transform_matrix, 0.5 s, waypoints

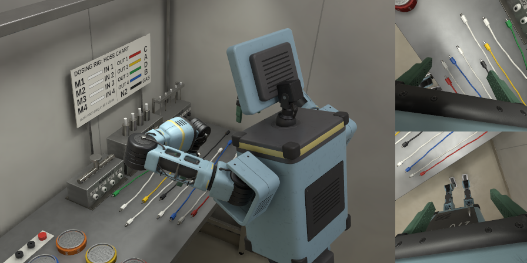R 282 -99 404, 0 0 -100, 0 -100 0, 110. L 379 197 202, 17 37 -91, 88 -48 -3, 110. Base. Camera -610 1132 1218, 59 -62 -51, -71 -71 4
right matrix: 1.000 0.001 0.004 0.282 0.001 -1.000 -0.001 -0.099 0.004 0.001 -1.000 0.404; gripper: 0.110
left matrix: 0.444 0.879 0.172 0.379 0.798 -0.476 0.369 0.197 0.407 -0.027 -0.913 0.202; gripper: 0.110
base: 0.000 0.000 0.000

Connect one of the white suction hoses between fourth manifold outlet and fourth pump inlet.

right matrix: 1.000 0.001 0.004 0.282 0.001 -1.000 0.000 -0.099 0.004 0.000 -1.000 0.403
left matrix: 0.405 0.883 0.237 0.391 0.763 -0.469 0.445 0.206 0.504 0.001 -0.864 0.207
